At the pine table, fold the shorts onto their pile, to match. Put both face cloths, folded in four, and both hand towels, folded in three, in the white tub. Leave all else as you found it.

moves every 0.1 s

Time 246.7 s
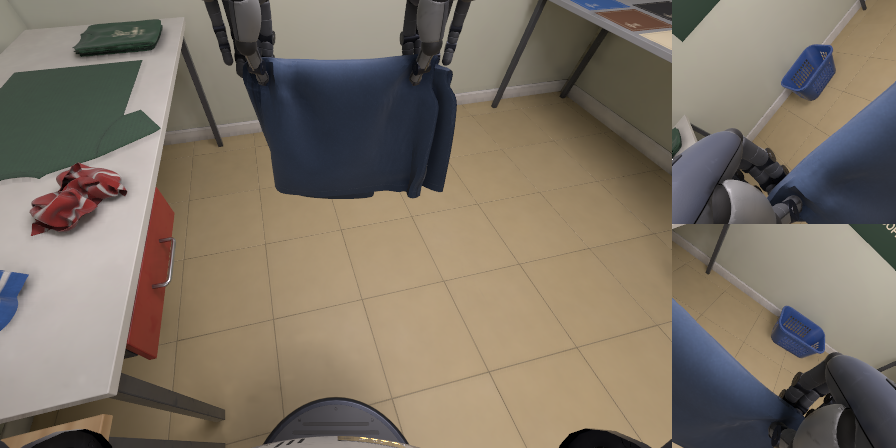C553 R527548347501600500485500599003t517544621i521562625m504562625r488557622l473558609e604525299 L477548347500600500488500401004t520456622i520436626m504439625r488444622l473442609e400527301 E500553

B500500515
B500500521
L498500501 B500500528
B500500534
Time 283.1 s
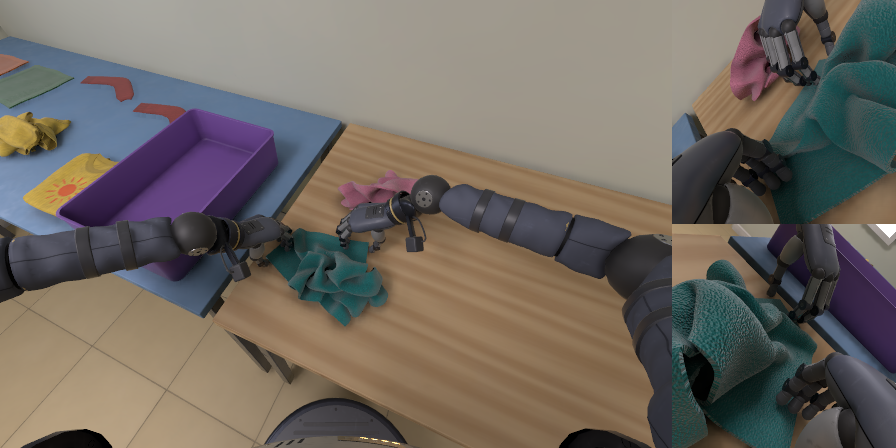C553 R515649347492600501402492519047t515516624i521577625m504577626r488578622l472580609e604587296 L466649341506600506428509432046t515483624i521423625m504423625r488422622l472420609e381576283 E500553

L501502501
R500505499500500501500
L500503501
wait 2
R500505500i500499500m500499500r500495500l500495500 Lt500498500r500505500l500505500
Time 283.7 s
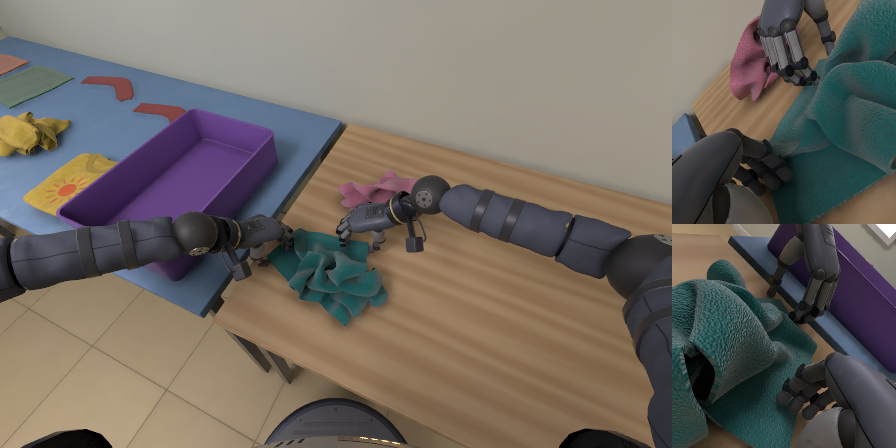C553 R515649347492600502402491519047t515516624i521577625m504577626r488578622l472580609e604587296 L466649341506600506427509432047t515484624i521423625m504423625r488422622l472420609e381576284 E500553

Rt501508499i500496499m500497499r500494500l500494500 L500504500t501493500i500503500m500502500r500506500l500506500
R500505500500500501500t501516498i500492499m500495499l500495500 L500504500500500499500t501487498i500506499m500504499l500505500
R500504500500500502500t502526494i500488498m500493498l500497500 Lt502478496i500511499m500506499r500503500
R500504500t503527492i500487497m500492498r500497500l500497500 L499503501501500499500t502479495i500510498m500506498r500503500l500503500
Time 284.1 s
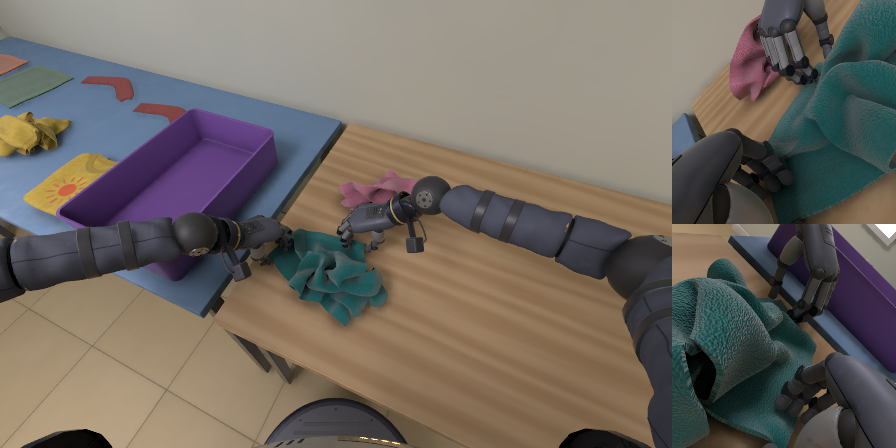C553 R515650347491600502402491519026t515530622i521569624m504572624r488572621l472574609e604587296 L466650341507600506427509432031t516473623i521429625m504426625r488428622l472426609e381577283 E500553

R500503500500500502500t502517495i500489498m500493499r500495500l500495500 Lt502481495i500511498m500508499r500504500l500504500
R501502499t500504500i500494499m500495500r500494500l500494500 L499501500501500499500t501490497i500509498m500507499r500505500l500506500
R501503499500500501500t499497503i500497501m500497501r500494500l500494500 L500501500501500499500t500497500i500506499m500505500r500506500l500506500
R501504499500500501500t499496503m500497501r500495500l500495500 L500502500501500499500t500501502i500503500m500503500r500505500l500505500
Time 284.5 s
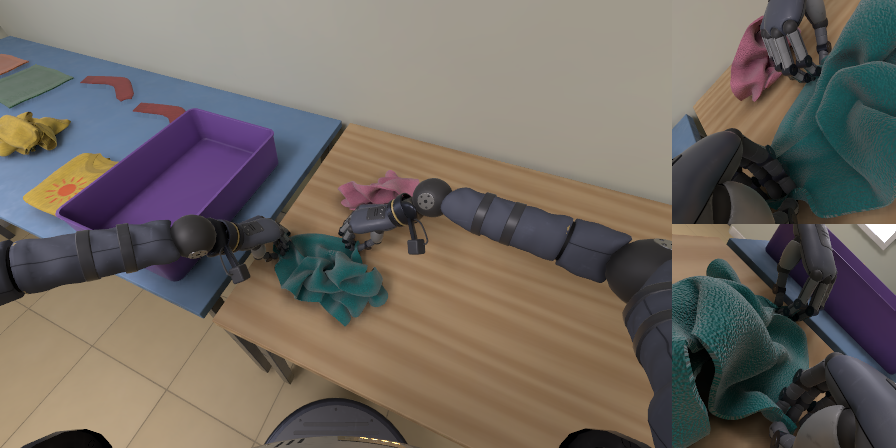C553 R515650347489599502403488519007t517542619i521562623m504566623r488565622l472567609e604588295 L466650341508599508428511432007t517458619i521438623m504434624r488434622l472432609e380577282 E500553

R501505499500500501500t499495503i500499501r500496500l500496500 L500502500501500499500t499504503i500501501m500502501r500504500l500504500
R501505499500500501500t499496502r500496500l500496500 L500502500501499499500r500503500l500503500
R502506499500500501500t499496502r500497500 L500503500501499499500t500503501m500502500r500504500l500503500
R502506499500500501500m500498500r500497500l501497500 L500503500501500499500i500501500m500503500l500503500
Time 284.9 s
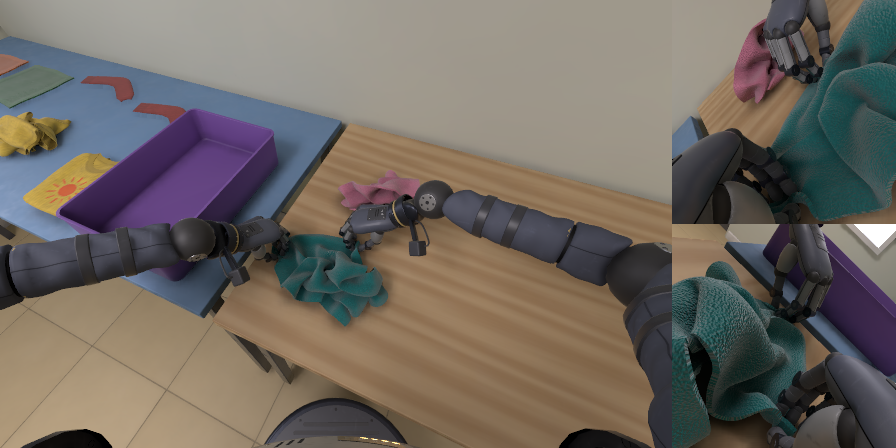C553 R515650347486599503403485519008t516539622i521561624m504564624r488560622l472562609e605589294 L466650341510599510428514432009t516461622i521440624m504436624r488439622l472437609e380578281 E500553

R502506499500500501500 L499503500501500499500r500503500
R502506499500500501500t500499500i500498500m500497500 L499503500501500498500t500498500i500502500m500503500
R502506499500500502500t500503499i500496499m500496500r500499500l500499500 L499504499501500498500t501493498i500505499m500504499
R502506499500500502500t501508497i500493498m500495499 L499504499501500498500t501487495i499508497m500505498l500501500
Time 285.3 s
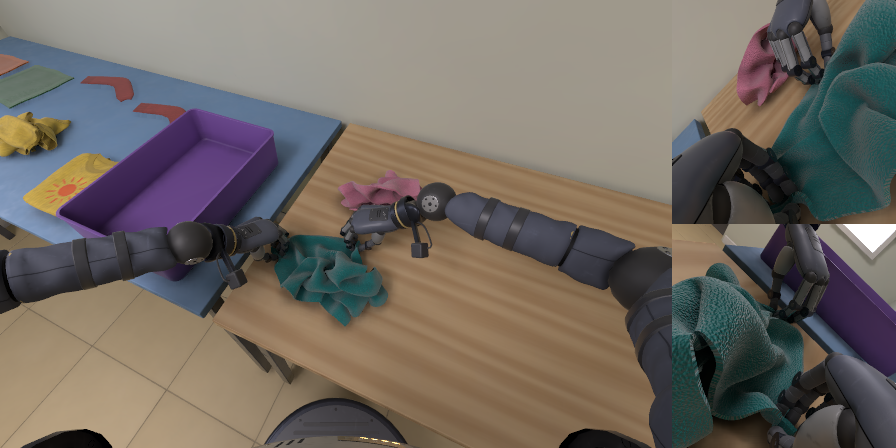C553 R515650347483598504404482519007t516540622i521560624m504562625r488558622l473560609e605590293 L466650341513598512429518432007t516461622i521441624m504437625r488441622l472439609e379579280 E500553

R502505499500500503500t501512496i500491498m500494499r500499500 L500504500502500498500t502486494i499509497m500506498r500501500l500502500
Rt502517492i500488496m500493497l500499500 L500503500502500498500t502482492i499511496m500507498
R501506500500500502500t502518492i499488496m500493498r500499500 L499503500t503481492i500511496m500507498
Rt502520491i499486495m500493498r500498500l500498500 L499503500500500499500i500512496m500508498r500501500
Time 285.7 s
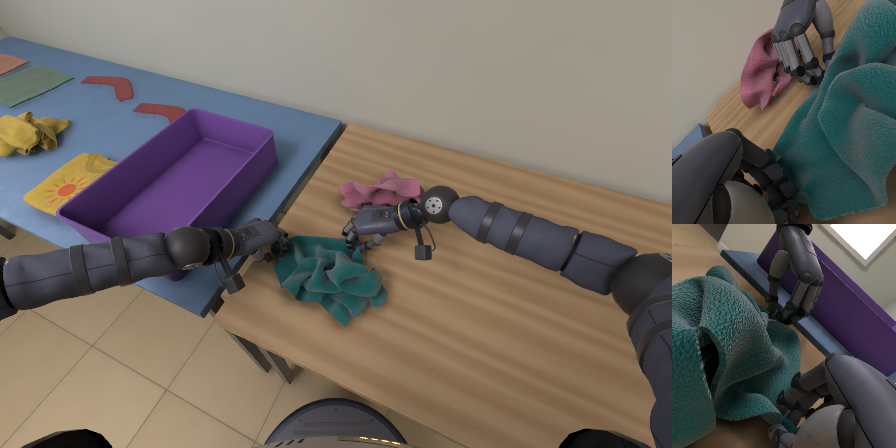C553 R515650347479598505404478519002t516542621i521559624m504559624r488557622l473559609e606591292 L466650341516598515429522433004t516458621i520442624m504439625r488442622l472441609e379580278 E500553

Lt503480491i500513496r500502500l500501500
R501505500t502520491i500485495m501494498r500498500l500498500 L500504501m500509497l500502500
Rm501493497r500498500l500498500 Lt503479491i499514495m500510497r500502500
Rt502521490i499484494 Lt503479490r500502500l501502500
Rm500492497 Lt503478490i499515495r500502500
Rr500499500l500499500 Li499515494m501510496r500502500l500502500
